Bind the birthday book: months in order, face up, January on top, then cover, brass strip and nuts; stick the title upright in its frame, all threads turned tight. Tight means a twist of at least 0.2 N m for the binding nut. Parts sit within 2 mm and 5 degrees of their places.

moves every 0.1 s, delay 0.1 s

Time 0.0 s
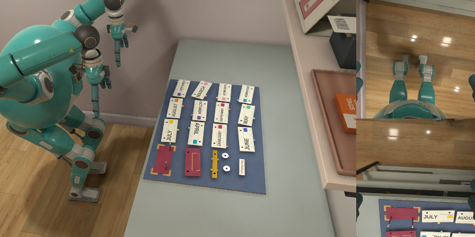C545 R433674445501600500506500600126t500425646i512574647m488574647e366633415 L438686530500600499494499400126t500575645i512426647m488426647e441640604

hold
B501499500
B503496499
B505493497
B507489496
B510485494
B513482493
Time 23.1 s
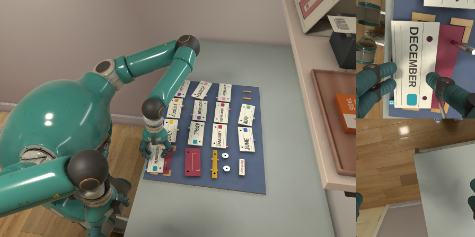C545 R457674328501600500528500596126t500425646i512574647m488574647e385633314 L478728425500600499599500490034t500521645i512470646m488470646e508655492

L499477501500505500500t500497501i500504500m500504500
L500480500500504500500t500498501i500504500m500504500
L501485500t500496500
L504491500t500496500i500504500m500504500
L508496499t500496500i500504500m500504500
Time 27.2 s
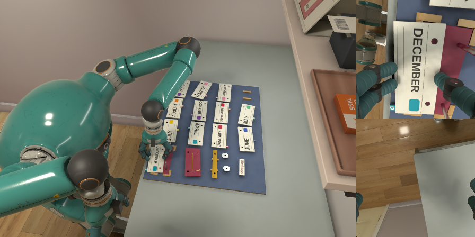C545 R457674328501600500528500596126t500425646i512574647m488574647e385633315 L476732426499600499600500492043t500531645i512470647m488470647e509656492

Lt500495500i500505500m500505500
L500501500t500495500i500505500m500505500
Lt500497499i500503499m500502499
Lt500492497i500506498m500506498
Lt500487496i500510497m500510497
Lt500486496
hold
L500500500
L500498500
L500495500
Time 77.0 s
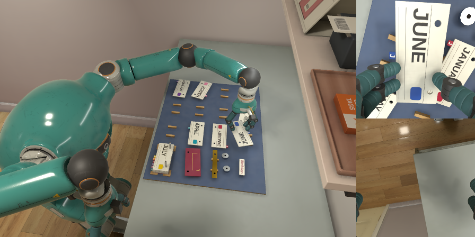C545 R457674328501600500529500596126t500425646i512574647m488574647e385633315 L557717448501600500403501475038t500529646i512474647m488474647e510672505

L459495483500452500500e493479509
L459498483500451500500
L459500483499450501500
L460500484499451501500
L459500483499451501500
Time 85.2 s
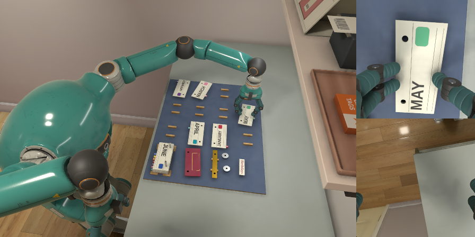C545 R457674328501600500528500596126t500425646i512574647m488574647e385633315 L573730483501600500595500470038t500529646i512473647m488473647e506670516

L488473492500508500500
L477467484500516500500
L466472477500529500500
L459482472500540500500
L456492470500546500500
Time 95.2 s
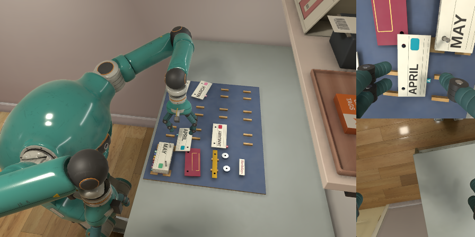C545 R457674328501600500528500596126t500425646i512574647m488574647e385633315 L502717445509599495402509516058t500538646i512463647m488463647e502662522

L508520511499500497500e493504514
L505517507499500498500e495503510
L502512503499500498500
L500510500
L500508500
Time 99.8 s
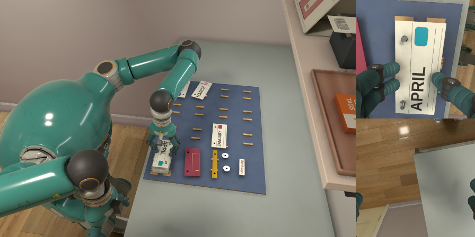C545 R457674328501600500528500596126t500425646i512574647m488574647e385633315 L484723425500600496401501516038t500528646i512473647m488473647e510664497

L500505500
hold
hold
hold
L500499500t500487496i500509497m500509497
L500497500t500496498i500502499m500502499
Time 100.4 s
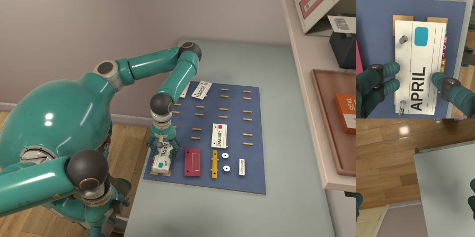C545 R457674328501600500528500596126t500425646i512574647m488574647e385633315 L484726425500600496401501517038t500528646i512473647m488473647e511665497

L501491502t500506500i500493500m500493500
L502485506t500510500i500490500m500490500
L508481520500496500500t500511500i500490500m500490500
L514481537500491500500t500506500i500494500m500494500e486490545
L519487549500480500500i500498500m500498500e479492557
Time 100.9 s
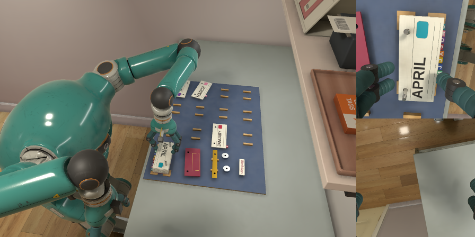C545 R457674328501600500529500596126t500425646i512574647m488574647e385633315 L486720428500600496401501514054t500536645i512465647m488465647e509663502

L520495552500468501500e474497559
L521499554500458501500e468498557
L521500553500453500500e464498553
L521500553500451500500e461499548
L521501554500451501500
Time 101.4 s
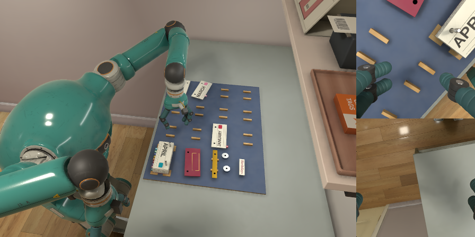C545 R457674328501600500528499596126t500425646i512574647m488574647e385633315 L496716453502600496408500461058t500538645i512463647m488463647e494660533

L521500554500451501500
L522500554500451501500
L522500553500451501500
L522500554501450501500
L521500554501451501500
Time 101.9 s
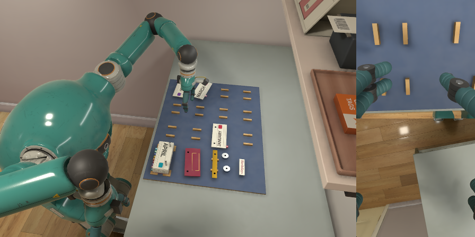C545 R457674328501600500528499596126t500425646i512574647m488574647e385633315 L510716485503600497486498401058t500538645i512463647m488463647e473661553

L521501554501451501500
L522503554500451501500
L521507551500453501500
L519515547501459501500
L516523541501468501500
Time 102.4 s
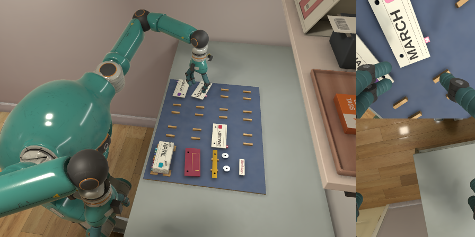C545 R457674328501600500528500596126t500425646i512574647m488574647e385633315 L522718515501600499571499429058t500538645i512463647m488463647e461661558

L510523525501481500500
L504519511500491499500
L501511502500497499500
hold
hold
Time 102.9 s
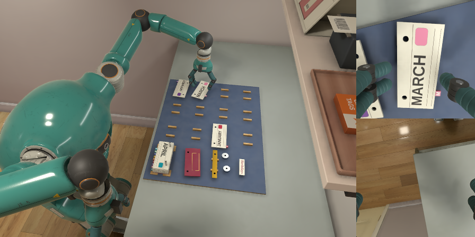C545 R457674328501600500528500596126t500425646i512574647m488574647e385633315 L527728527501600500590499457058t500538645i512463647m488463647e460661559

hold
hold
L501504500t500496500i500504500m500504500
L501507500t500495500i500505500m500505500
L500507500t500495500i500505500m500505500
L500504500t500495500i500505500m500505500
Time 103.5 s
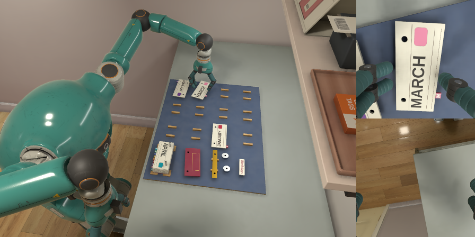C545 R457674328501600500529500596126t500425646i512574647m488574647e385633315 L527729527501600500590499457055t500537645i512465647m488465647e460661559

Lt500495500i500505500m500505500
Lt500495500i500505500m500505500
Lt500495500i500505500m500505500
Lt500495500i500506500m500505500
Lt500498500i500506500m500505500
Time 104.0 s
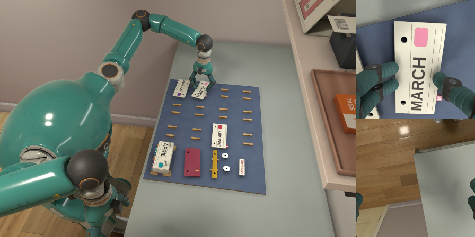C545 R457674328501600500528500596126t500425646i512574647m488574647e385633315 L527730527501600500590499457040t500529646i512472647m488472647e460661559

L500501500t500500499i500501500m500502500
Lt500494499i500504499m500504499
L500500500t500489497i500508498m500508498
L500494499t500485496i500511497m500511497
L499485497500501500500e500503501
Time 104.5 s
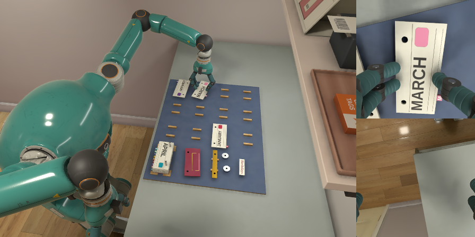C545 R457674328501600500529500596126t500425646i512574647m488574647e385633315 L527730527501600500590499457038t500529646i512473647m488474647e460661559

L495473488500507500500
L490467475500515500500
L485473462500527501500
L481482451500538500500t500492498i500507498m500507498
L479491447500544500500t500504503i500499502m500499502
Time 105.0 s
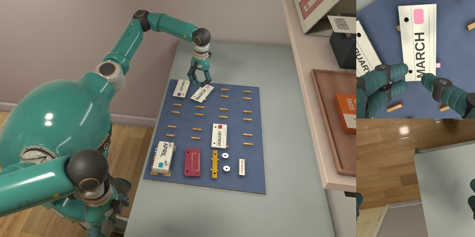C545 R457674328501600500529500596126t500425646i512574647m488574647e385633315 L522717514501600500573500432014t500515642i512484644m488484644e461661558

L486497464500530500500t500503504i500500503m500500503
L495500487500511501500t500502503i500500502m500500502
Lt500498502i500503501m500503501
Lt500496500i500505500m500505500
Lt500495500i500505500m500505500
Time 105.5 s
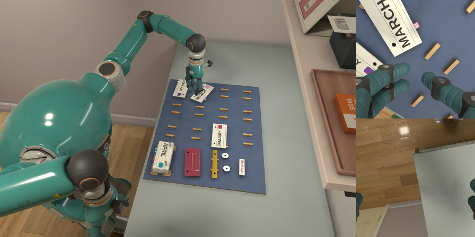C545 R457674328501600500528500596126t500425646i512574647m488574647e385633315 L517715502500600501544500410013t500515646i512485647m488485647e466661556

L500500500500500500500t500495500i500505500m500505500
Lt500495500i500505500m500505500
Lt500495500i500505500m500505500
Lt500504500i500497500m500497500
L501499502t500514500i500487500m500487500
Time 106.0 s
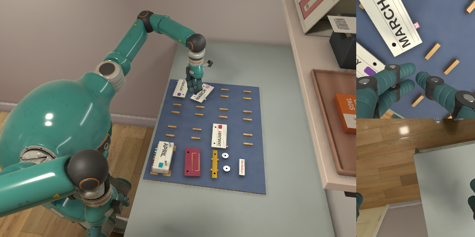C545 R457674328501600500528500596126t500425646i512574647m488574647e385633315 L517715502500600500544500410000t500508645i512492647m488492647e466661556

L503498505t500522500i500480500m500480500
L504498507t500525500i500475500m500475500
L504498507500499500500i500481500m500481500
L507499513500494500500
L510500520500489500500
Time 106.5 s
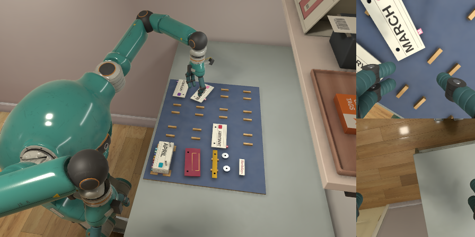C545 R457674328501600500528500596126t500425646i512574647m488574647e385633315 L519714504500600500545500411050t500535646i512468647m488468647e465661557

L512501524500487500500
L512503523500487500500
L510509520500486500500
L508516516500484499500
L508520514500483499500
